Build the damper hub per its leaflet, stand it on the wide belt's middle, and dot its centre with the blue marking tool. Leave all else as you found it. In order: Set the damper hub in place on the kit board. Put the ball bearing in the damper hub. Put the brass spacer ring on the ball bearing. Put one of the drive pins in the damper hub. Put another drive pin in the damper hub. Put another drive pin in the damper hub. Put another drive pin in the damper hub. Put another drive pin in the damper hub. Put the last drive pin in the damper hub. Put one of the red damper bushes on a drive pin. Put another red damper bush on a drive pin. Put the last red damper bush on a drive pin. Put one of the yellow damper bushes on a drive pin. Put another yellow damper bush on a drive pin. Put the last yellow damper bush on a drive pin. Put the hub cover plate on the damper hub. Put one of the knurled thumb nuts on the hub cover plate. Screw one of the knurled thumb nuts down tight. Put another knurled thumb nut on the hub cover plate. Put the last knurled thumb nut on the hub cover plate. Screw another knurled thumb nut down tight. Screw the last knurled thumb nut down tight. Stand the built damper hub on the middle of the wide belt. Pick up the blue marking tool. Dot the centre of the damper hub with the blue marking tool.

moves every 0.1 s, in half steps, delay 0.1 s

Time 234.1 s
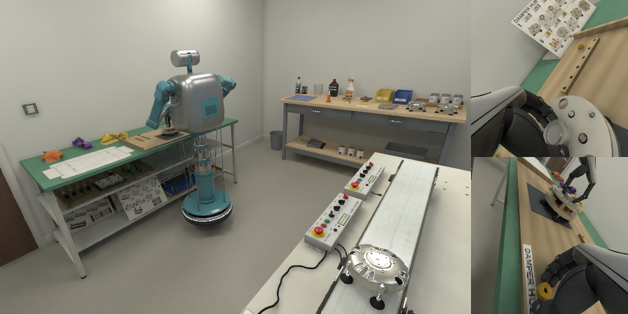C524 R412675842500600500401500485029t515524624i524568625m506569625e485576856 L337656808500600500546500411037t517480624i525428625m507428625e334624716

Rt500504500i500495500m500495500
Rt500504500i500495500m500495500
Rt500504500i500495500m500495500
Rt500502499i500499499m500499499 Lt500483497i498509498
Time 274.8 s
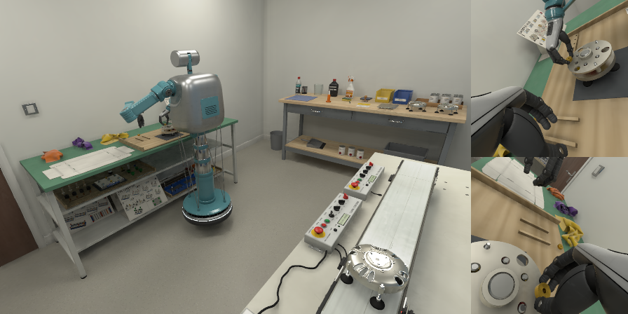C524 R325656819500600500403500477017t514529624i524561625m507560625e412585850 L293641758500600500506500400034t515478624i524429625m507429625e313594666

R499500497500582500500
R499500497500600500500t504511497
R499500497501612503500e462544444
R499500497502614501500
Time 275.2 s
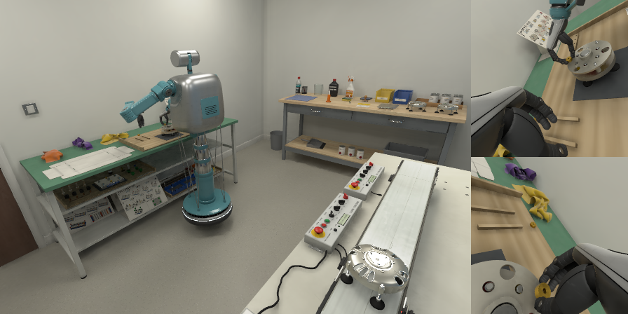C524 R325656819501600500407501536017t513529624i524561625m507560625e411592845 L293641758500600500506500400034t515478624i524429625m507429625e313594666

R497500496500614500500
R497500496500614500500t504510498i499496499m499496499e430514409
R498500495501614498500t502505499i500499499m500498499e422486407
R497500496501610498500t501500500i500501500m500501500e420466403
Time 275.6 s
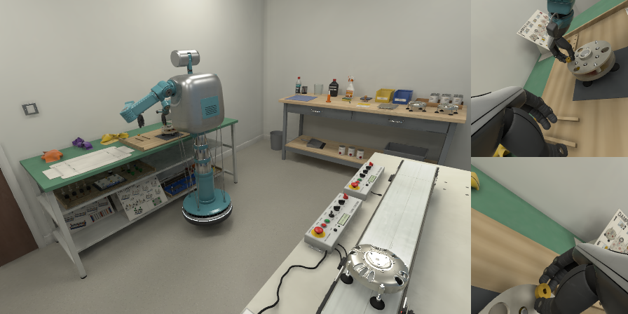C524 R325656819499600499465500594018t513528624i524561625m506560625e399598829 L293641758500600500506500400034t515478624i524429625m507429625e313594666

R497500496501576498500t500499500i500501500
R500498496501532498500t501498500i500502500m500501500
R502500496t500497500i500503500m500501499
Rt500495500i500506500m500503499
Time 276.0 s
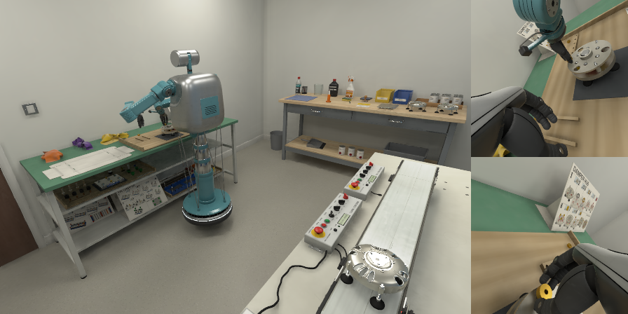C524 R325656819500600500519500598021t513527624i524562625m506564625e388594816 L292641758500600500506500400034t515478624i524429625m507429625e313594666

Rt501497500i500506500m500507499
Rt501499500m500507500
Ri500503501m500504501
Rt501500500m500500501
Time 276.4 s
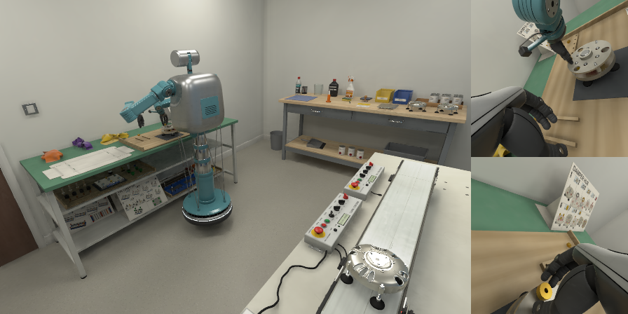C524 R325656818500600500519500598032t514523624i524569625m506570624e388594815 L293641758500600500506500400034t515478624i524429625m507429625e313594666

R500502500500498500500i499501500
R500502500500464500500e517500541
R500502500500418500500
R502500501500394500500e555490601
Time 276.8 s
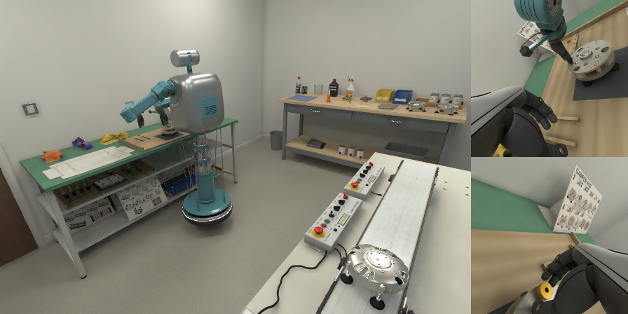C524 R325656818500600500509500600032t515523624i524570625m506570625e390594818 L292641758500600500506500400034t515478624i524429625m507429625e313594666

R502500501500388500500
R503500499498386499500e562472589
R500500500498386499500
R500498500497386501500e550460567
